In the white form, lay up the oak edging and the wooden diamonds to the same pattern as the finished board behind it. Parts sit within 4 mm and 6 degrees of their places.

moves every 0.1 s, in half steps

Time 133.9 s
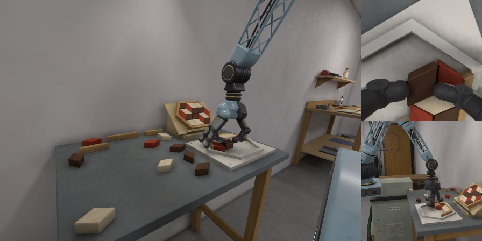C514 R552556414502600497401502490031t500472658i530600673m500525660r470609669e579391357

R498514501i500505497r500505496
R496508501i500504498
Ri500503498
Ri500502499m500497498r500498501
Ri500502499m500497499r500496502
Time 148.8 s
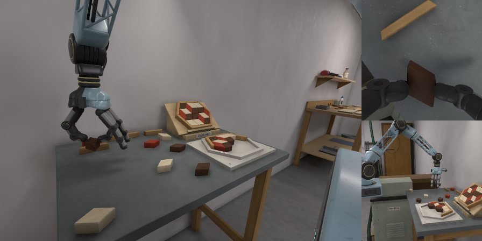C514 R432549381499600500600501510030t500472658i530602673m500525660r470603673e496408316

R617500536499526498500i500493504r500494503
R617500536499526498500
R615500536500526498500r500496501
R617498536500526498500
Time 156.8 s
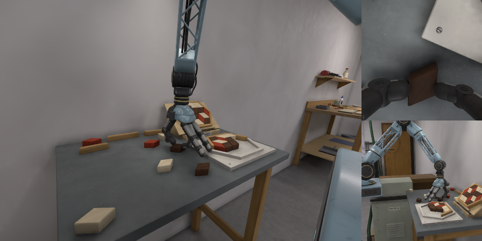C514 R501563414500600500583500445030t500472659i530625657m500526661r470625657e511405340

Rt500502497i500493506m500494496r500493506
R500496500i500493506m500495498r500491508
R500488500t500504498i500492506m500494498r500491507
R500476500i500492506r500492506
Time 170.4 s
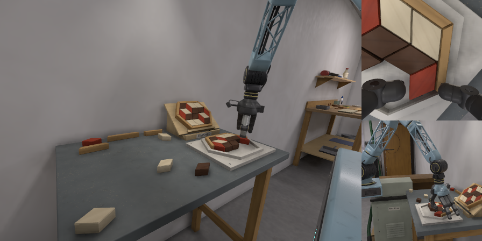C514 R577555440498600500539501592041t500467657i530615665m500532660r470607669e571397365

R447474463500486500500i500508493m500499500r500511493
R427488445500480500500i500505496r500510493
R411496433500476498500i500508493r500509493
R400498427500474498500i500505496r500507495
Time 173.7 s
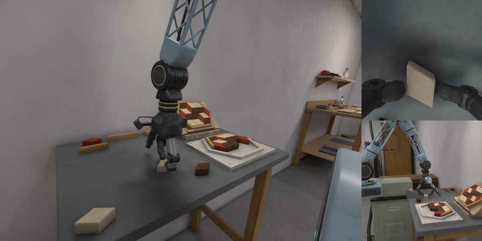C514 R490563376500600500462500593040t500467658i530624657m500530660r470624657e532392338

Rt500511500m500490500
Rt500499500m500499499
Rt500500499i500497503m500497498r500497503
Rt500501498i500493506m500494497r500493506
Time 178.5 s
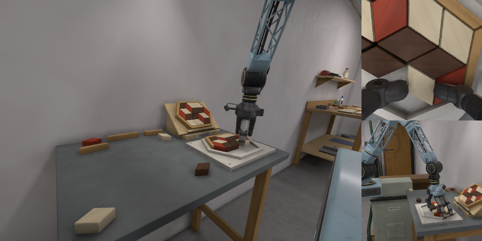C514 R574558432500600502540498592031t500471658i530605671m500525660r470606671e568395362

R500498500t500496500m500504500r500499500
R500492500m500506500
R499484498i500505497m500504500r500505497
R489474493500494500500t500499500i500512492r500512492
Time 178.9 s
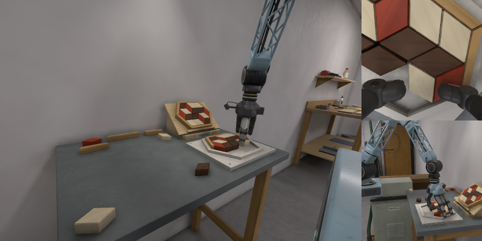C514 R574556432500600502539498592040t500467658i530607670m500531660r470607670e568394361

R476468488500486500500i500514490r500514491
R461474480500470498500i500513491r500513490
R449486471500456498500i500509493r500509493
R436494466499446498500i500505496r500504496
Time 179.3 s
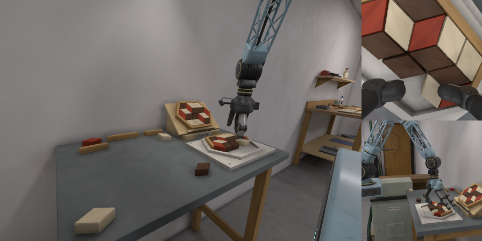C514 R564551427501600502514498599041t500467658i530622659m500531660r470621661e567390355

R428498464498440500500i500502498r500505496
R425500461498438500500i500504496
R427500462498438500500
R427500462498438500500
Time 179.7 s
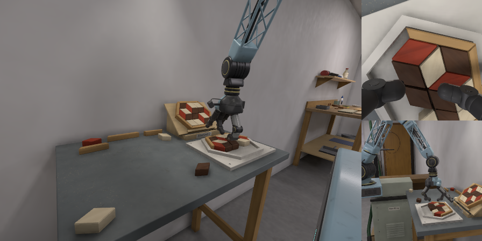C514 R550551419501600501473499596041t500467658i530622660m500531660r470624657e564388351

R425500461500438500500i500504496
R425500461500438500500
R426500464498438500500
R425500468498438500500
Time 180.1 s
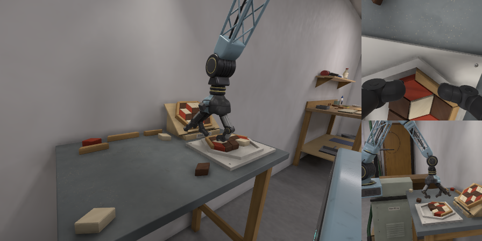C514 R532551410501600501427500568041t500467658i530622660m500531660r470625657e562387348

R423500469500438500500
R423500471500438500500
R422500475498438500500
R421500477498438500500
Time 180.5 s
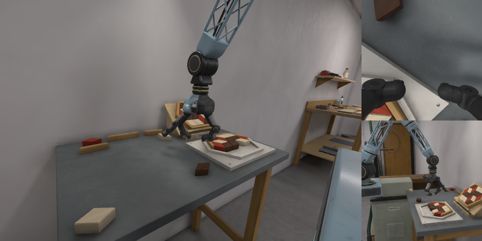C514 R515551404501600501404501527041t500467658i530622660m500531660r470625657e558388349

R421500479500440500500
R420498483500440500500
R419500485498438500500
R418500489500438500500
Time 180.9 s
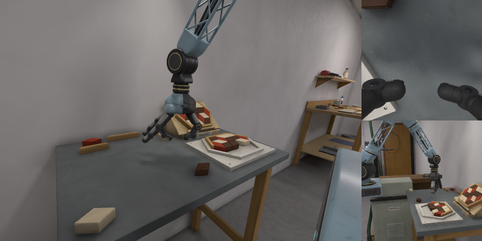C514 R500551401501600501401501486041t500467658i530622660m500531660r470625657e554391352

R418500491500438500500
R417500493500438500500
R419500495500438502500
R418500499500440502500
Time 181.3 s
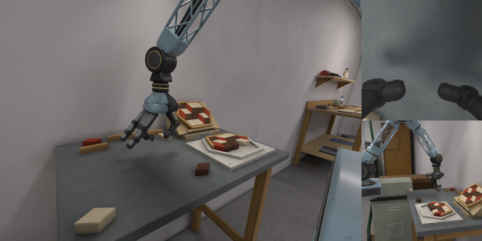C514 R479551399500600501423501437041t500467658i530622660m500531660r470625657e549396357

R418500499500440500500
R416500500500438500500
R415500502500438500500e480542542
R419500503500438500500e478544542
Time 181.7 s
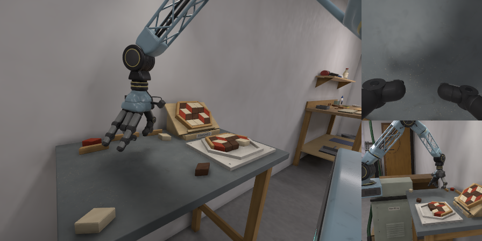C514 R463551399501600501455501411041t500467658i530622660m500531660r470625657e543404366

R419502503500438500500
R418500501500438502500
R418502501500438502500
R419502503500440500500
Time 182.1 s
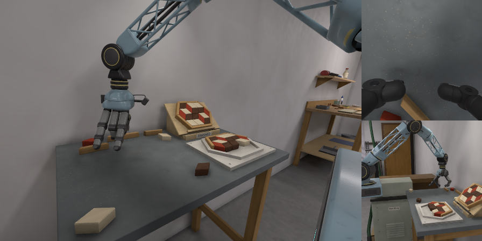C514 R445551400500600500501500400041t500467658i530622660m500531660r470625657e536415374

R417504503500440500500
R418506501502438500500
R421508502501440502500
R432510500500450502500
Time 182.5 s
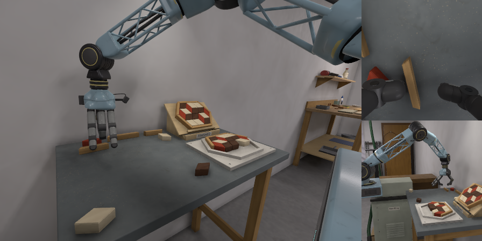C514 R425553400500600500550500414041t500467658i530622660m500531660r470625657e527427379

R450512502500460500500
R467510502502474500500
R482506500501484502500
R492502500
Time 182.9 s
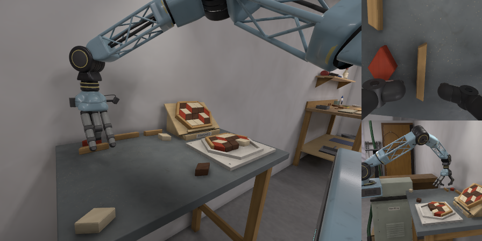C514 R419555400500600500565500424041t500467658i530622660m500531660r470625657e522434381

hold
hold
hold
R502516500t500502500i500503497m500498500
R502532500t500506500m500495500
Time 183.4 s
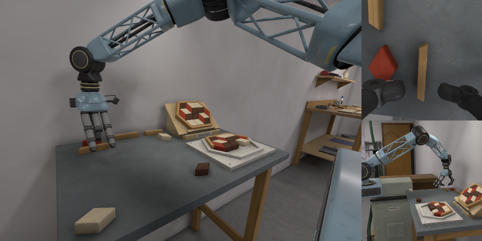C514 R419556400500600500565500424040t500467658i530622660m500531660r470625657e522435381

R502536499t500509500m500492500
R502530500t500511500m500490500
R502520500t500500499i500503497m500498499r500499501
R500512500t500500499i500500499m500498499r500495504
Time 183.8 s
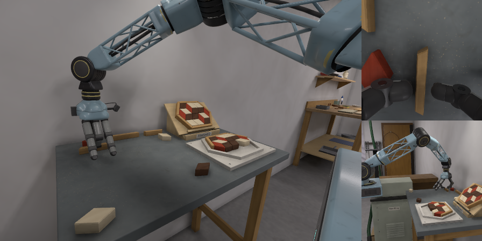C514 R419563400500600500565500424023t500476658i530621661m500522660r470625657e520438382

Rt500498500i500504496m500498500r500500499
R500502500t500503500m500496501r500501499
Rt500504500
R500500500t500502500m500499500
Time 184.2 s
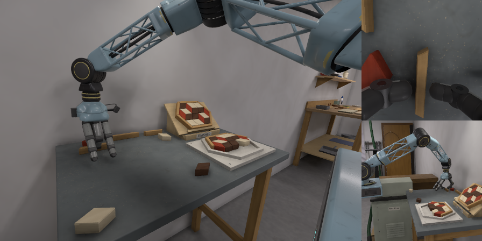C514 R419563400500600500565500424020t500476658i530619662m500520660r470625657e520438383

Rt500502499i500502498m500497498r500494505
Rt500502499i500499500r500493506
Rt500501500i500506495m500499500r500501499
Rt500503500m500497501
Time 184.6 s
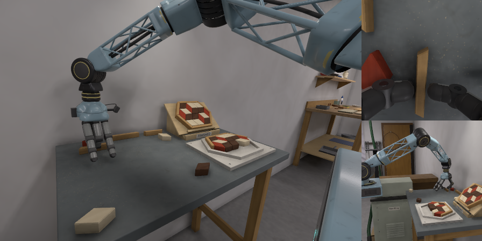C514 R419563400500600500565500424016t500478657i530616664m500517659r470620661e520438383

Rt500504500m500497501
Rt500505501m500496501
Rt500504500m500496500
Rt500504500m500495500
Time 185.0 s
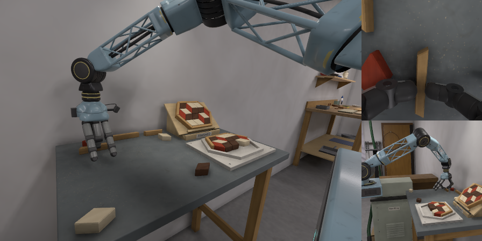C514 R419563400500600500565500424008t500482658i530624657m500514660r470624657e520438383

Rt500504500m500495500
Rt500500499m500499499
Rt500501498i500498501m500496497r500498502
Rt500503497i500494505m500494495r500493506
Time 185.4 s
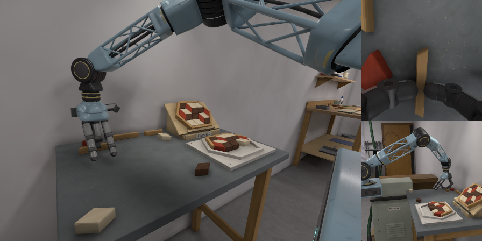C514 R419563400500600500565500424006t500483658i530624658m500512660r470624657e520438383

R500496500i500490508m500494497
R500488500t500504498i500492506m500494497r500492506
R502474499i500495504r500492506
R506456499i500498501r500492506
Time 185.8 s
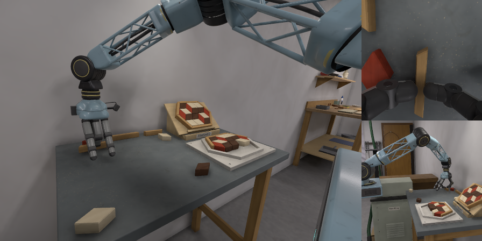C514 R419562400500600500565500424006t500483658i530610669m500512660r470616664e521437382

R519450498500512500500r500492505
R541460493500532500500i500500499r500492505
R562478490500550500500r500492505e541448485
R575490489500558500500r500492505e543446482
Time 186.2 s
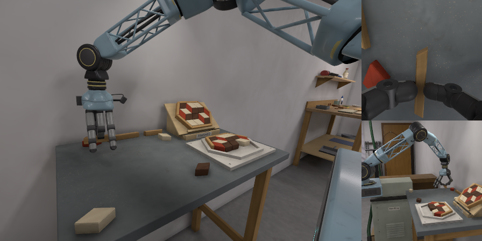C514 R427552399500600501547501412006t500483658i530603673m500512660r470605671e527426379

R581498489498562500500
R581500487498564500500
R581504487498564500500
R581508487498564500500
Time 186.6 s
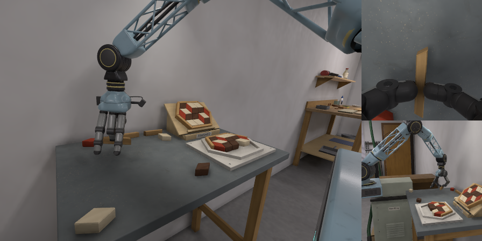C514 R443552397499600500507500400006t500483658i530602674m500512660r470600675e536414373

R573510489498556500500
R560512492499546498500
R543510494499534498500
R526508494500520500500
